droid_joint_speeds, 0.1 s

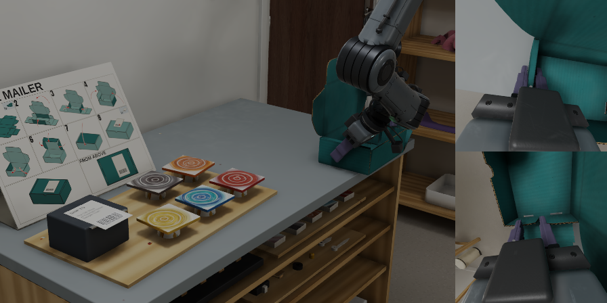R joints 57 28 -104 98 -55 -15 59, 282 -52 915, -22 25 -94, 97 8 -21, 35. L joints 13 38 -96 103 57 -55 45, 300 160 878, 62 5 -78, 3 -100 -4, 17. Torso joints 718. Base. Camera -554 1672 1548, 59 -72 -36, -77 -63 1

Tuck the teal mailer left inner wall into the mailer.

[0.00, -0.01, -0.01, 0.03, 0.00, -0.05, 0.02, 0.62, 0.06, -0.13, -0.12, -0.07, 0.41, -0.15, -0.43, 0.90, 0.000, 0.000, 0.000, 0.00]
